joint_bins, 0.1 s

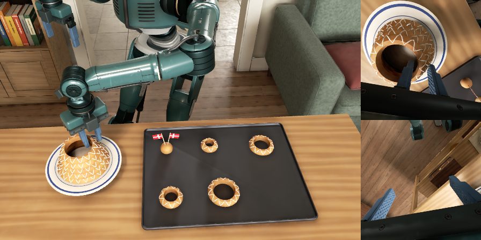R joints 98 46 -74 129 -72 103 -95, 317 -152 239, 0 0 -100, 0 100 0, 110. L joints 95 29 -99 79 -85 84 -61, 541 150 123, 1 0 -100, -94 34 -1, 28. Torso joints 363. Base. Camera 904 663 802, -59 -36 -72, -52 86 0

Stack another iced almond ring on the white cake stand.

128 128 128 128 128 128 128 255 128 128 128 128 128 128 128 159 128 128 128 128
